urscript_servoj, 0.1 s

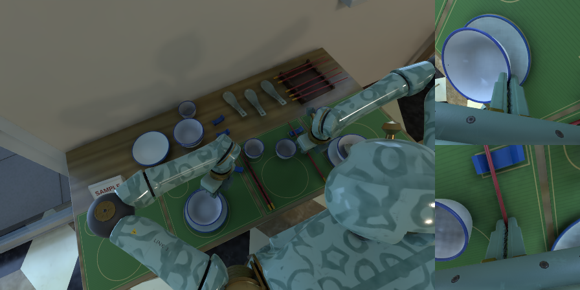R joints 127 43 -115 135 110 -85 117, 426 -164 20, 6 0 -100, -3 -100 0, 5. L joints 124 41 -105 128 -117 119 74, 408 204 67, -17 29 -94, 47 -82 -33, 4. Torso joints 135. Base. Camera 212 209 784, 44 -10 -89, -40 -91 -9
servoj([2.2079, 0.7589, -2.0137, 2.3588, 1.9151, -1.4873, 2.0360]) # right
rq_move(244) # right
servoj([2.1626, 0.7128, -1.8274, 2.2293, -2.0408, 2.0853, 1.2951]) # left
rq_move(246) # left
set_torso([0.135])
set_base([0.000, 0.000, 0.0000])

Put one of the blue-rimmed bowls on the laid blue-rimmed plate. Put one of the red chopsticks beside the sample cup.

servoj([2.1975, 0.7577, -2.0175, 2.3575, 1.9020, -1.4836, 2.0354]) # right
rq_move(255) # right
servoj([2.1632, 0.7098, -1.8283, 2.2276, -2.0402, 2.0872, 1.2944]) # left
rq_move(255) # left
set_base([0.000, 0.000, -0.0004])
